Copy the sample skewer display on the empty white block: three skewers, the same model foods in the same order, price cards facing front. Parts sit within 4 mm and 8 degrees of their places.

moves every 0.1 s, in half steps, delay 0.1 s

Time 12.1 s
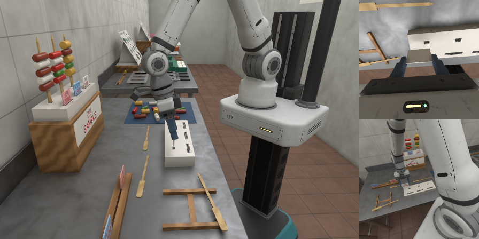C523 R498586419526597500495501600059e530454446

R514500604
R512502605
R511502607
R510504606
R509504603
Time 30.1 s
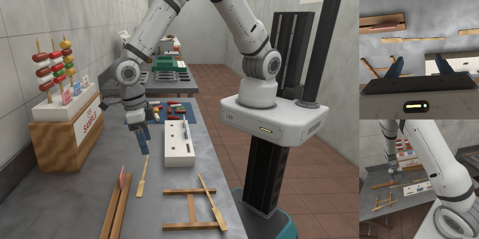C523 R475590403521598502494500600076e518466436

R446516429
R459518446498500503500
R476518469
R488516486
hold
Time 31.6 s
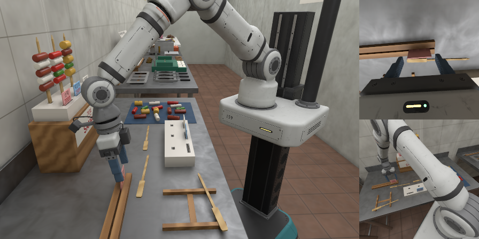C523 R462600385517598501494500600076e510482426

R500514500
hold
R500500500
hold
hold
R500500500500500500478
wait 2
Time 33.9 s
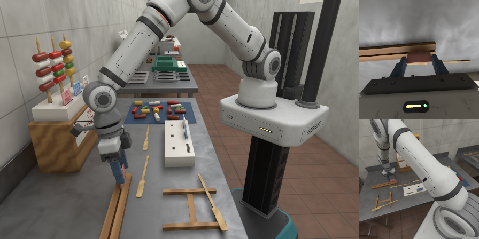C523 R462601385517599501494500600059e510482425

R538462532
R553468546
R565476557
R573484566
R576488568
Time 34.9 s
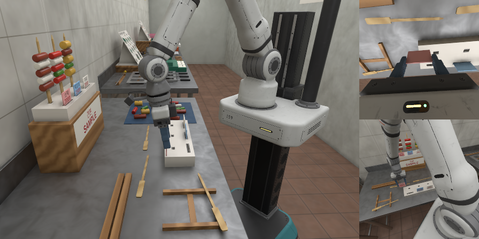C523 R494590413516599501494500600059e529455442

R557500551
R542508537
R524512521
R511510509
R503506502
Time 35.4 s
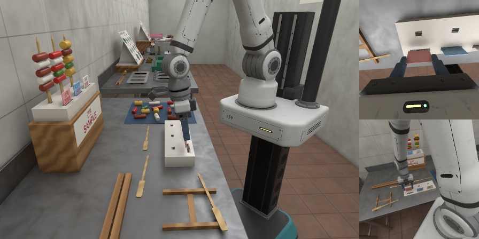C523 R508590425517599501494500600059e535450448

hold
hold
hold
R500502500
R503502500
R504504501
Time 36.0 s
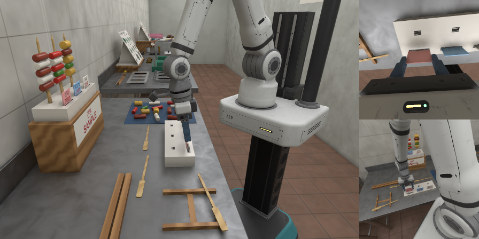C523 R508591425517599501494500600059e535450447

R506506502
R507508500
R507508500498498499500
R504508501
R503510502
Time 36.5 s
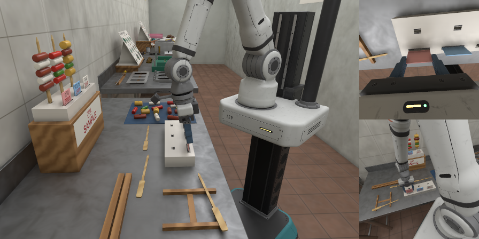C523 R510593426517598501493501600059e534451447

R502510501
R501510498
R500510500
R500510500
R500510500
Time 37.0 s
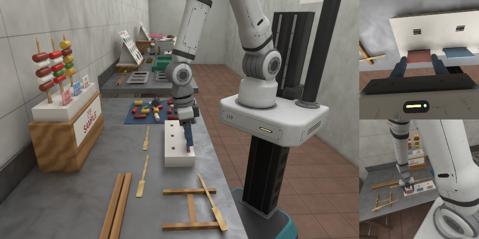C523 R510596426517598500493501600059e532453445

R500510500
R500508500
R500504500
R500500500
hold
hold
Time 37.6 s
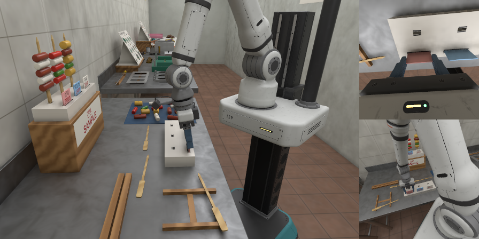C523 R510598426517598501493501600059e530454444

hold
hold
hold
R500500500500500500517
hold
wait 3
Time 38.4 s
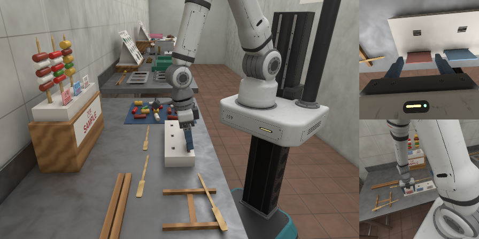C523 R510598426517598501493501600076e530454444

hold
hold
R500488500
R500478500
R498464503502498501500
R494458505500494503497
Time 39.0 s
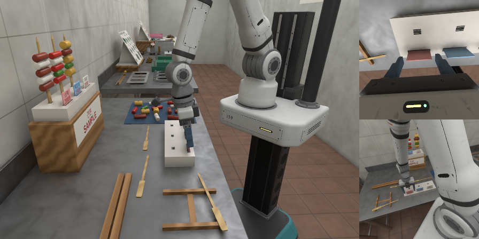C523 R510595426517598501493500600076e532452445

R487462507500488507500
R480476513499482512500
R474492518497474513497
R470504520496470515494
R467510520497468518500
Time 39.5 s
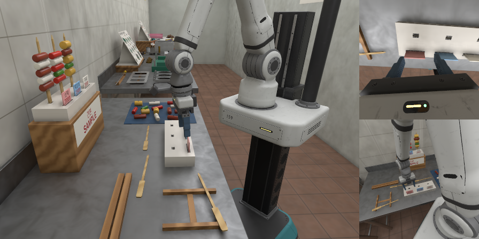C523 R505588429508600501477501597067e539448450

R468510518495468519497
R468510518494468518500
R467508520492468517497
R468510518491468516500
R469510517491470516497
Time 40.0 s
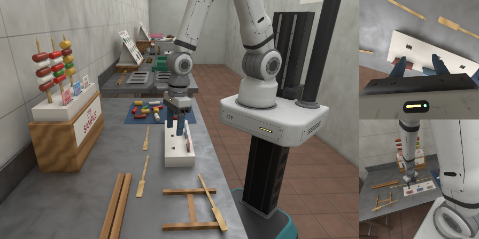C523 R496591434493600495449501586061e537448453

R473508515493474512500
R479506511493478510500
R483504509493480510497
R483506512494480508500
R481506511494480508500
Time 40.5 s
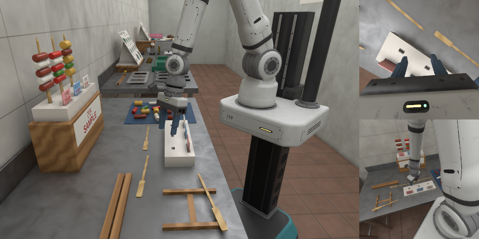C523 R490593437486598486432501574055e533449457

R480504510492480507500
R480504510491478508497
R476506512487474510500
R471508515486470512496
R469508517486468512500
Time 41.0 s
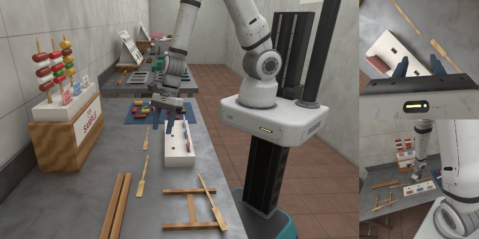C523 R484595440482594472418501557048e527451462

R471506515486466509497
R473508515484466508500
R473508515482468507497
R472508517484468505500
R475508516484468505497
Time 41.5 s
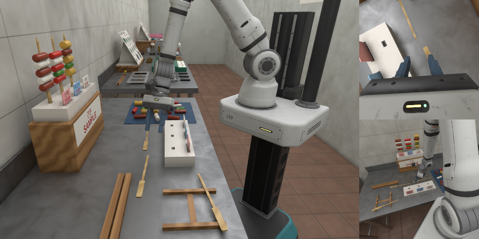C523 R477597444486588454404501529042e517457471

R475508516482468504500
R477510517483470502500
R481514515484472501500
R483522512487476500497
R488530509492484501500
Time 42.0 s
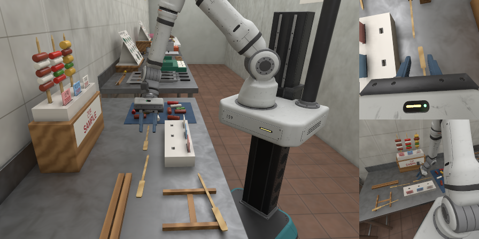C523 R471600449500579439400501501036e507466480

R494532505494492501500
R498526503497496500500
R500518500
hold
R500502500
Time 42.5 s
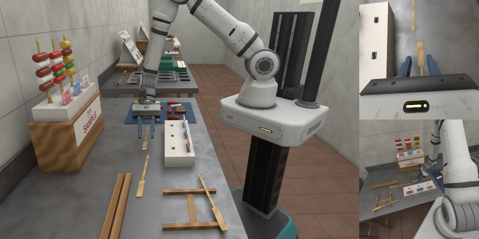C523 R469607450504577436400500494036e500474483

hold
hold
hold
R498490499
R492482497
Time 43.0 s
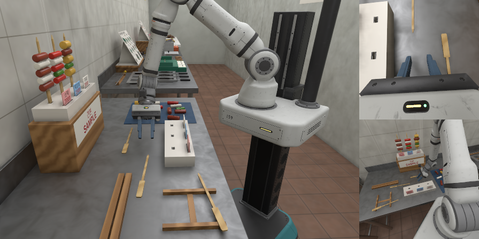C523 R469607450504577436400500495036e500475483

R474476491
R457474484500502500500
R443482479
R439494478499502502500
R448512483
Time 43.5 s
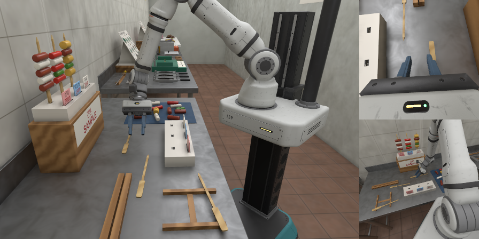C523 R459601446503577436400500496036e501473480

R466524489
R485524493
R497518498
R499510502
hold
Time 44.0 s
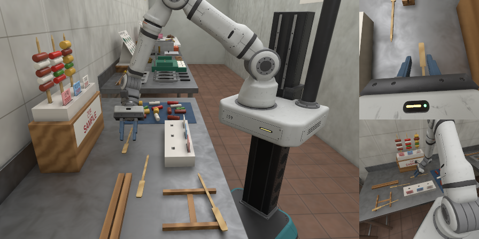C523 R453606444502577436400500496036e496479479

R500500500
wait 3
R497502500500500500497
R496504499
R494510498
R492514497500500500497
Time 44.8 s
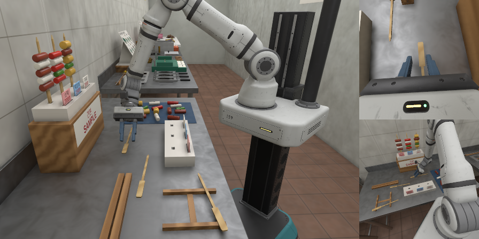C523 R452607444502577436400500496033e495480479

R494516498
R496514499
R497510500
hold
R500502500
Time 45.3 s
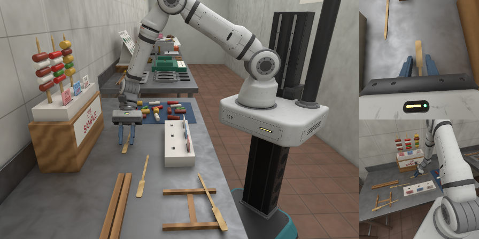C523 R451611443502577436400500496030e493484479

hold
hold
hold
R500500500500500500470
hold
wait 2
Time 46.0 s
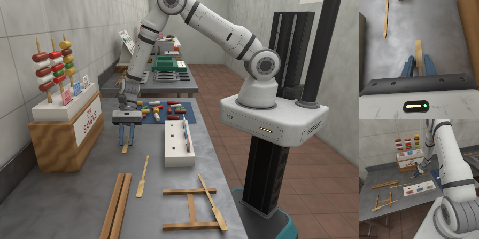C523 R451611443502577436400500496020e493484479

hold
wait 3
R500490500
R502476501
R503462502503502500500
R506456505506506499500
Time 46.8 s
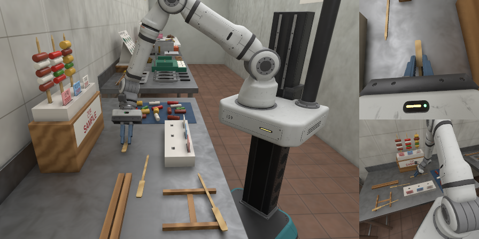C523 R451609443502577436400500496015e494482479

R508460509513512500500
R515470514518518499500
R518480516524524498500
R518488519525526497500
R520492520526526495500
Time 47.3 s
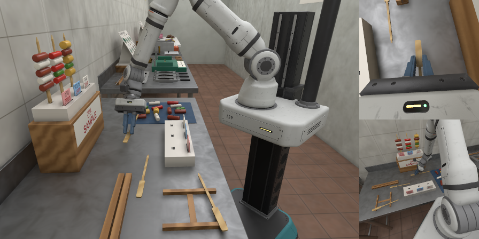C523 R454600446495584447400500510015e504470476

R521492521528526493500
R523490520528526493500
R524490521526526492500
R524490521524526491500
R523490523526528489500
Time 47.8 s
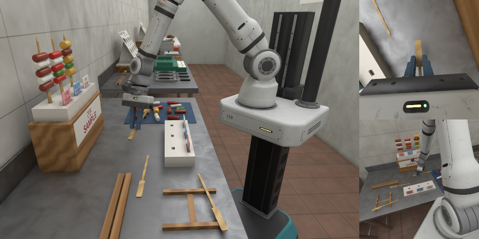C523 R460598452490595471406500534015e512461471

R524490521525528487500
R525490519524528485500
R527490521524526485500
R527490521522526484500
R527488521523528483500
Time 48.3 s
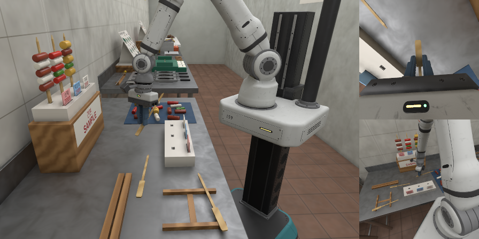C523 R466595457497600495417500556015e518457466

R527488521522528481500
R528488519520528480500
R529488518519528479500
R529488518519526479500
R529486518516526479500
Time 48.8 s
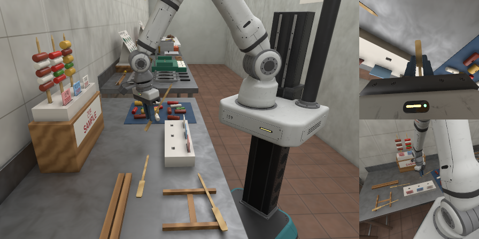C523 R474592463515598513434500575015e518458464

R531486516514526478500
R531486516515528477500
R529486515514526475500
R529486515512526474500
R532486514511526476500
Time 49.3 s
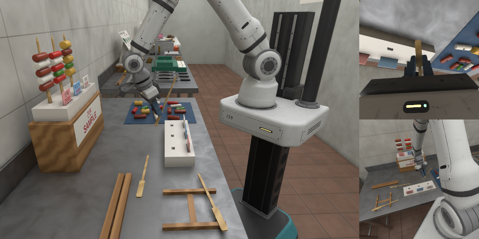C523 R482588467539590520454500589015e514460464

R530486513509526474500
R530484513508526473500
R530486513506528472500
R527486511505526474500
R526490509504524475500
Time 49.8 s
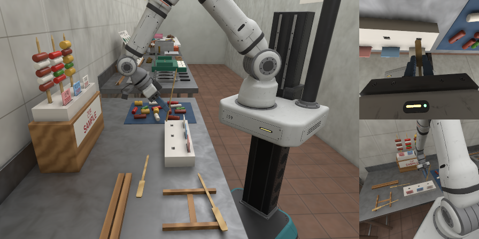C523 R490584471563576514478500597015e509465467

R522500507503520480500
R516512505502514484500
R509516502502508491500
R504516501
hold
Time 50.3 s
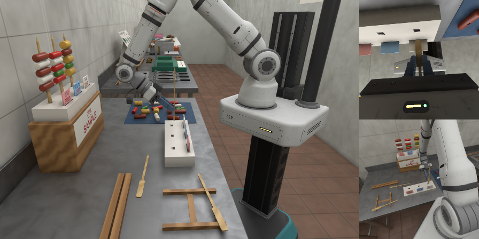C523 R495585472577564505494500600015e503470471

hold
R499500502
hold
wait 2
R498500499
R498502499
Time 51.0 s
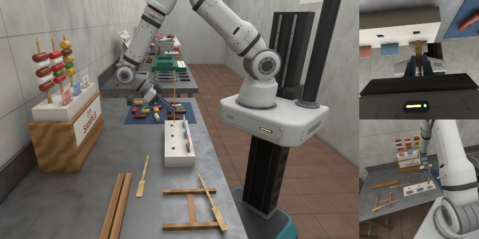C523 R495586472577564505494500600015e502471471

R496504499
R494506498
R494508498
R494508498
R493508500
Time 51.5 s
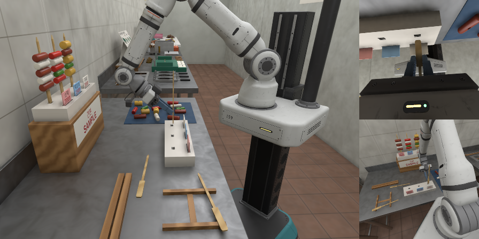C523 R494587472577564505494500600015e501472471

R494508501
R497508500
R497508500
R498510499
R500510500
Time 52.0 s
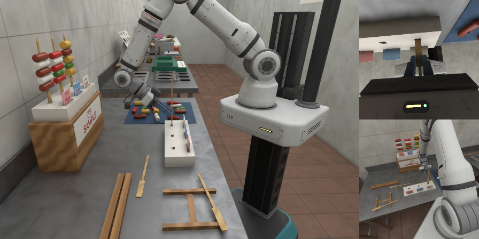C523 R492590472577564505494500600015e500474471

R500510500
R500510500
R500510500
R502510501
R502510501
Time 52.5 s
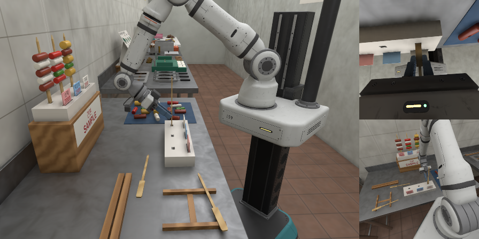C523 R492593472577564505494500600015e498476471

R500510500
R500510500
R500510500
R500510500
R500512500
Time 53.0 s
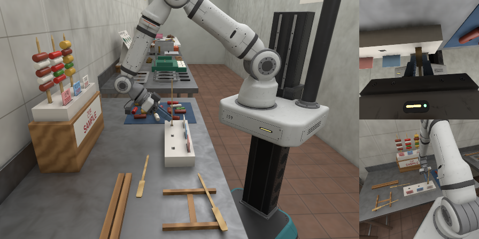C523 R492595472577564505494500600015e497478471

R500510500
R500506500
R500504500
R500500500
hold
hold
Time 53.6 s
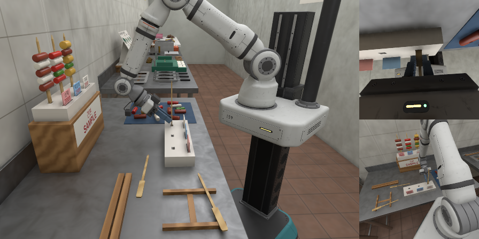C523 R492597472577564505494500600015e496480471

hold
hold
hold
R500500500500500500519
hold
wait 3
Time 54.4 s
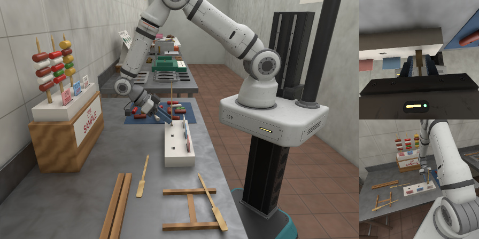C523 R492597472577564505494500600033e496480471

hold
hold
hold
R494490501
R488482499500498500500
R480474497499496504500
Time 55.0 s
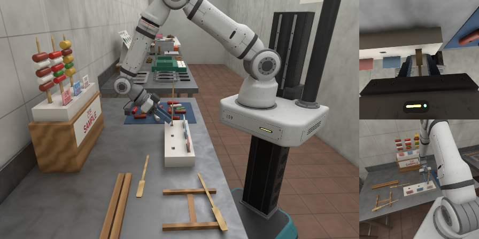C523 R492596472577564505494500600034e496479471

R475470493500494507500
R477474490499488512500
R483484487497484518500
R486496482496480522500
R489504481495476526500
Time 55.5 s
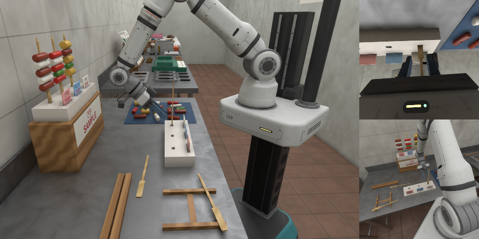C523 R486590469568572511484500599034e501473468

R490506480494474528500
R492506481492476527500
R491506478491476526500
R490506477489476527500
R491504473488476526500
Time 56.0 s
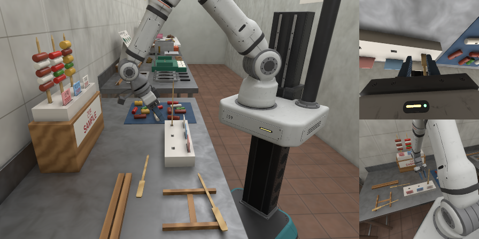C523 R483592464545587519461500592034e509465462

R491504466486476525500
R489506459486474525500
R489508451486474525500
R490508447485476523500
R488508443483476522500
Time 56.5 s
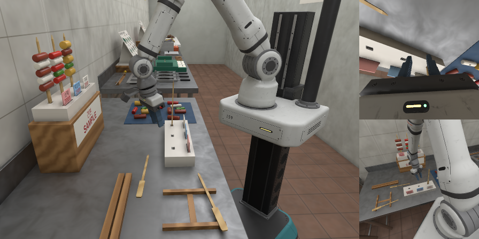C523 R481594453519597515441500581034e517459458

R489506441481476521500
R491506440480476520500
R491506440478476519500
R491508440479476517500
R491506440479476517500
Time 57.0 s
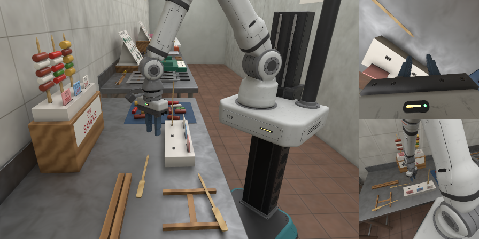C523 R478596437499600499424500565034e522456454

R493506440478476516500
R494504442476476515500
R493504447477478513500
R493504447479478511500
R496504446477478510500
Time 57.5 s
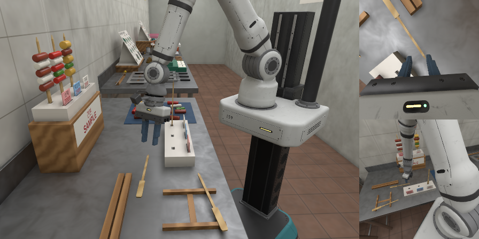C523 R476597422489597478412500547034e522457451

R494502445477478510503
R494502442474476511500
R495502438473474509500
R493500437473474509500
R496500436471474508500
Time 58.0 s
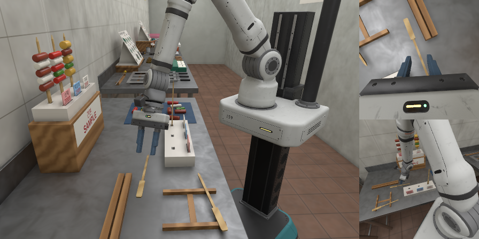C523 R475599406488588455404500527037e518461448

R496500439471476505500
R497504442472476504500
R499510446475478503500
R500518457479482501500
R500526470484488501500
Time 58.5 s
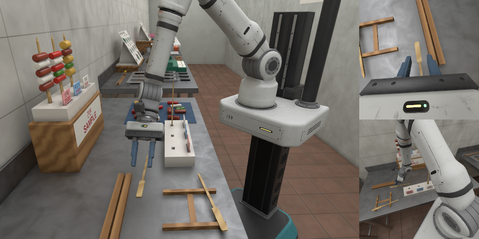C523 R474600390496574433400500506037e510469444

R499530484492492501500
R500526493
R501516498
R502506501
hold
